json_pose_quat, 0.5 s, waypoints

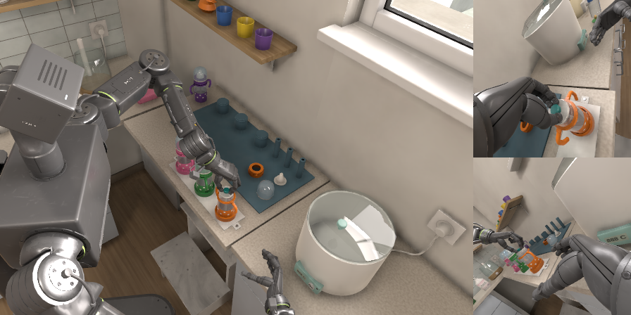R 498 -47 91, -64 76 -13, 76 65 0, 76, tips 13 -5 105, 18 83 105, 3 84 105, -10 84 102, -24 84 88. L 440 192 133, -1 0 -100, -98 18 0, 16, tips 13 -25 104, 20 -53 105, 5 -55 105, -8 -36 47, -18 -35 42. Base. Camera 336 -524 1028, 12 68 -72, 99 -13 5
{"right": {"position": [0.498, -0.047, 0.091], "rotation": [0.597, -0.316, -0.683, -0.277], "gripper": 0.076, "thumb": [0.013, -0.005, 0.105], "index": [0.018, 0.083, 0.105], "middle": [0.003, 0.084, 0.105], "ring": [-0.010, 0.084, 0.102], "little": [-0.024, 0.084, 0.088]}, "left": {"position": [0.440, 0.192, 0.133], "rotation": [0.003, 0.641, -0.767, 0.000], "gripper": 0.016, "thumb": [0.013, -0.025, 0.104], "index": [0.020, -0.053, 0.105], "middle": [0.005, -0.055, 0.105], "ring": [-0.008, -0.036, 0.047], "little": [-0.018, -0.035, 0.042]}, "base": [0.000, 0.000, 0.000]}

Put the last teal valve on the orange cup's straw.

{"right": {"thumb": [0.013, -0.006, 0.105]}, "left": {"position": [0.445, 0.194, 0.150], "gripper": 0.047, "thumb": [0.013, -0.009, 0.104], "index": [0.020, -0.071, 0.105], "middle": [0.005, -0.069, 0.105], "ring": [-0.008, -0.034, 0.052], "little": [-0.018, -0.034, 0.046]}}
